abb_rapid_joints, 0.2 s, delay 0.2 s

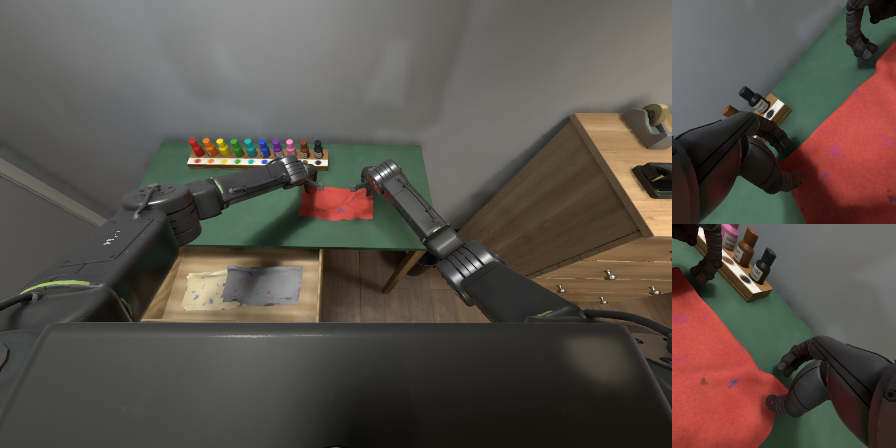R joints 31 11 -38 66 9 -53 29, 605 -101 828, 0 0 -100, 100 10 0, 33, tips 13 17 104, 20 62 106, 5 62 106, -9 34 55, -18 33 50. L joints 56 20 -89 61 34 -39 55, 614 86 829, 0 0 -100, -98 20 0, 34, tips 12 -16 104, 20 -62 105, 5 -63 106, -8 -34 55, -18 -33 50. Torso joints 841. Base. Head 0 62. Camera 119 0 1492, 47 0 -88, 0 -100 0
T_ROB_R: MoveAbsJ [31.1,10.8,-38.3,65.9,9.3,-52.9,29.4], vmax, fine, tool0;
T_ROB_R: g_MoveTo 33.1;
T_ROB_R: Set_thumb [12.7,16.5,104.4];
T_ROB_R: Set_index [19.8,62.3,105.6];
T_ROB_R: Set_middle [5.4,62.3,105.7];
T_ROB_R: Set_ring [-8.5,33.9,55.4];
T_ROB_R: Set_little [-18.1,32.7,50.1];
T_ROB_L: MoveAbsJ [56.5,20.0,-89.2,61.2,33.5,-38.9,55.1], vmax, fine, tool0;
T_ROB_L: g_MoveTo 33.8;
T_ROB_L: Set_thumb [12.5,-16.2,104.2];
T_ROB_L: Set_index [20.0,-62.4,105.1];
T_ROB_L: Set_middle [5.1,-62.8,105.5];
T_ROB_L: Set_ring [-8.0,-33.6,55.3];
T_ROB_L: Set_little [-18.0,-32.6,49.8];
Set_torso [840.8];
Set_base [0.0,0.0,0.0];
Set_head [0.1,62.0];

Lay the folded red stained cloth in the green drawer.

T_ROB_R: MoveAbsJ [31.0,9.8,-38.4,62.7,8.4,-50.0,29.6], vmax, fine, tool0;
T_ROB_R: g_MoveTo 33.0;
T_ROB_R: Set_thumb [12.6,16.7,104.4];
T_ROB_R: Set_index [19.8,62.8,105.6];
T_ROB_R: Set_middle [5.4,62.8,105.6];
T_ROB_R: Set_ring [-8.6,34.0,54.8];
T_ROB_R: Set_little [-17.8,32.9,49.7];
T_ROB_L: MoveAbsJ [55.3,18.5,-89.2,57.8,32.9,-36.9,54.8], vmax, fine, tool0;
T_ROB_L: g_MoveTo 33.6;
T_ROB_L: Set_thumb [12.4,-16.4,104.2];
T_ROB_L: Set_index [20.0,-62.3,105.1];
T_ROB_L: Set_ring [-8.0,-33.5,55.3];
T_ROB_L: Set_little [-17.5,-32.8,49.0];
Set_head [0.0,62.0];
